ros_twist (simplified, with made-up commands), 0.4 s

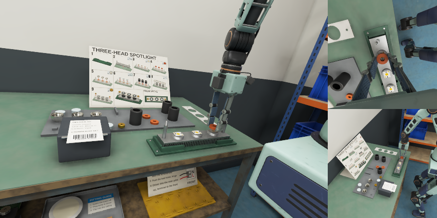R 378 -34 80, 0 -1 -100, -100 -1 0, 35. Base. Camera -16 397 291, 83 -45 -33, -42 -90 15

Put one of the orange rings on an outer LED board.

twist: {linear: {x: 0.002, y: -0.004, z: -0.023}, angular: {x: 0.00, y: 0.00, z: -0.03}}
gripper: {position: 0.019}
cmd_vel: {linear: {x: 0.000, y: 0.000}, angular: {z: 0.000}}
